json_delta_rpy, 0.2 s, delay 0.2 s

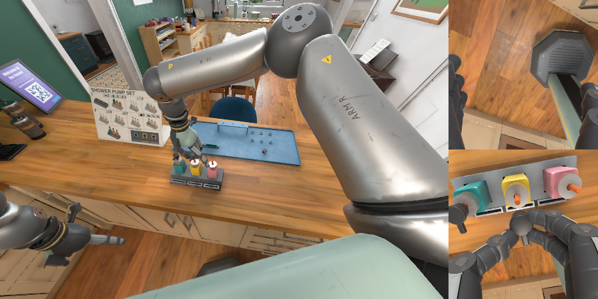R 524 35 1129, -4 -5 -100, -45 -89 6, 8, tips 0 -14 144, 23 13 146, 0 11 146, -23 78 145. L 299 362 1038, 0 0 -100, 0 -100 0, 126, tips 0 76 145, 23 -74 147, 0 -74 147, -23 -74 147. Base. Camera 131 -14 1589, 65 -15 -75, -22 -98 0

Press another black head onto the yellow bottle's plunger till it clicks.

{"right": {"position": {"x": 5.5, "y": -2.1, "z": -7.3}, "rotation": {"roll": -0.4, "pitch": 0.0, "yaw": -1.3}, "grip": 0.00}}
